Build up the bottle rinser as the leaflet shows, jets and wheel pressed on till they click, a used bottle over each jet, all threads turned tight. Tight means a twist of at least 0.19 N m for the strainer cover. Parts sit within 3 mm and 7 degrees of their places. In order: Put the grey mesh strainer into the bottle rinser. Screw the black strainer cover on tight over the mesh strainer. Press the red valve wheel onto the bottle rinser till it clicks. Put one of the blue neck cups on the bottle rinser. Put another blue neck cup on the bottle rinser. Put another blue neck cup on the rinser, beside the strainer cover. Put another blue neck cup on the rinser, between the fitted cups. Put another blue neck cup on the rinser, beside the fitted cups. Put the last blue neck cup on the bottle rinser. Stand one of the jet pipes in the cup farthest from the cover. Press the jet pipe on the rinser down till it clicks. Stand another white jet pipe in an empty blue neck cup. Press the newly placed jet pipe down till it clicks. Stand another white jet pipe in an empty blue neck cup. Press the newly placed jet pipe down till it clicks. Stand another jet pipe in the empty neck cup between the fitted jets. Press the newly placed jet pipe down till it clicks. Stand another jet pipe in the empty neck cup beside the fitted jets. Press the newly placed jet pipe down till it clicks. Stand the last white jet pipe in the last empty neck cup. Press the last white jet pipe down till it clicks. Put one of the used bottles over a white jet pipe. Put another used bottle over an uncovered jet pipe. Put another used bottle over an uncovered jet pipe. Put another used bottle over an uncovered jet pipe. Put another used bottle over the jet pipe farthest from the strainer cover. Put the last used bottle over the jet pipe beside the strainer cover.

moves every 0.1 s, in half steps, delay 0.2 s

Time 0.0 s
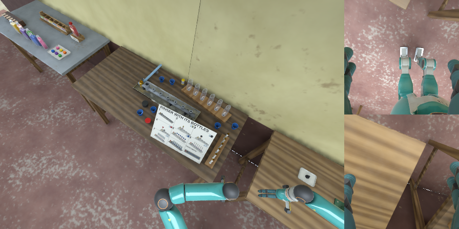C561 R650758263500600500402500519126t500425646i512574647m488574647e703703211 L569760265500600499598500482126t500575645i512426647m488426647e496714257

hold
R500494500 L500494500
R500482500e505502505 L500482500e504506507
R499468498502500499500e506496507 L499468498502500499500e505502511
R500456500e505484505 L500456500e506490509
R499444498e501476504 L500446500e510480506
R499444498e498470501 L499446498e509472502
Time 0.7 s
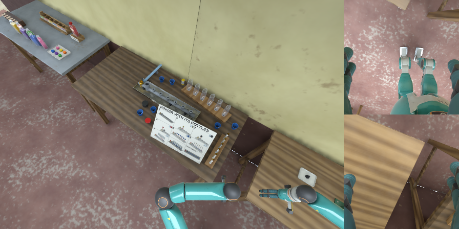C561 R650752262500600501402500519126t500425646i512574647m488574647e704701212 L569753265500600500598500482126t500575645i512426647m488426647e497714258

R500456500502500499500e498468499 L499456498502500499500e503470497
R500458500e497464497 L500456500e503466495
R499452498e495460495 L500452500e504462493
R499456498e494460493 L499458498e504462491
R500460500e494462493 L499460498e503464489
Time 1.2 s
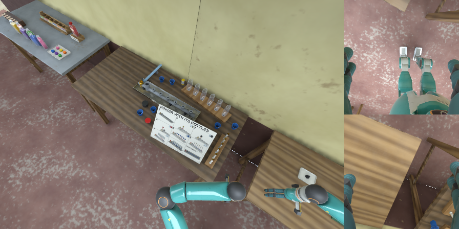C561 R650737262501600502402500519126t500425646i512574647m488574647e703692211 L569739265501600501598499482126t500575645i512426647m488426647e499705257

R500460500e492460492 L500458500e505460486
R500460500e491460490 L500458500e504460484
R500468500e491468490 L500468500e504470484
R500474500e489470490 L501474502e503472481
R501488504498500501500e487476489 L501486504498500501500e505476478
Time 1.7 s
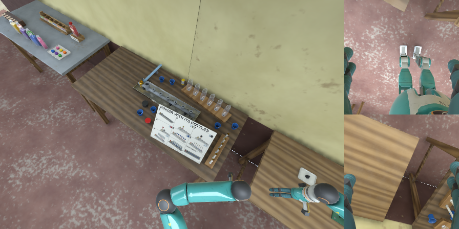C561 R649727262501600502402500519126t500425646i512574647m488574647e701682209 L569728265501600501598500482126t500575645i512426647m488426647e499695254

R501506504496500501500e492498500 L501504504496500501500e506498490
R501510504 Le504510501
L501510502
hold
hold
